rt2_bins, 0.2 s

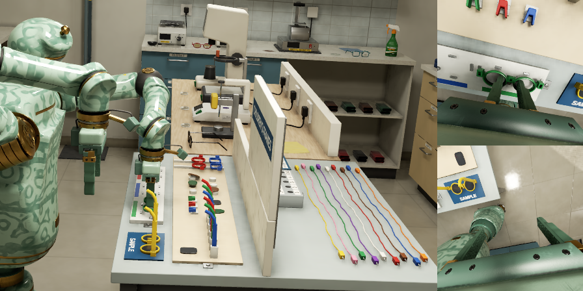R 286 -379 227, 0 0 -100, 0 -100 0, 110. L 404 29 31, 0 0 -100, 0 -100 0, 29. Base. Camera 437 -1874 751, 7 96 -28, 100 -6 6

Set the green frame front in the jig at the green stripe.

0 128 128 128 128 128 128 0 128 128 124 128 128 128 206 128 128 128
